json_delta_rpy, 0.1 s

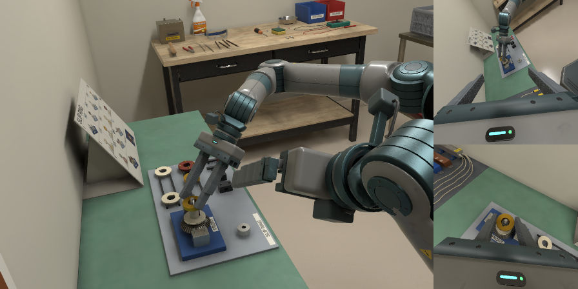R 660 -334 116, 66 21 -72, 30 -95 0, 51. L 615 22 348, 2 -82 -57, -88 25 -40, 128. Base. Camera 863 439 685, -30 -83 -47, -92 38 -8

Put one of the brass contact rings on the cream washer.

{"right": {"position": {"x": 0.2, "y": 0.0, "z": -1.9}, "grip": 0.32}}
